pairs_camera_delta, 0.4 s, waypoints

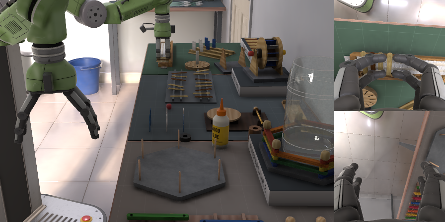R -219 40 877, 1 92 38, 99 -5 10, 126, tips 18 -74 147, 18 74 147, -18 74 147, -18 -74 147. L -16 -216 1781, 1 92 39, -2 -38 92, 11, tips 19 14 131, 18 -13 130, -18 -14 130, -18 14 131. Base. Camera 503, -1 -92 -39

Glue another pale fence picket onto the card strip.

R: position x=+0 y=+0 z=+0 | L: position x=+2 y=-8 z=-8 rotation rx=+0.0 ry=-0.1 rz=+0.1 grip=+3 thumb thumb_x=+0 thumb_y=+0 thumb_z=+0 index index_x=+0 index_y=-2 index_z=+1 middle middle_x=+0 middle_y=-2 middle_z=+1 ring ring_x=+0 ring_y=+1 ring_z=+0 | base forward=+0 left=+0 turn_left=+0.0
